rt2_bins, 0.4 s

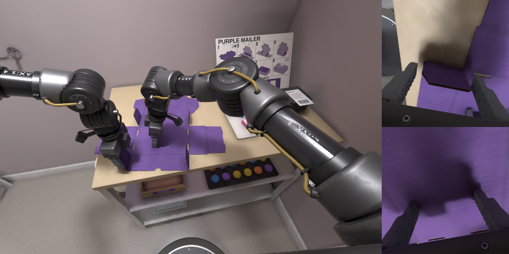R 569 118 856, 1 21 -98, -100 5 0, 80. L 459 219 894, -1 0 -100, 100 -6 -1, 78. Base. Head -4 49. Camera 126 -6 1410, 66 -4 -75, -7 -100 0

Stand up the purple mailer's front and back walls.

0 128 128 128 128 128 128 69 133 128 123 128 128 128 75 128 128 128 128 128
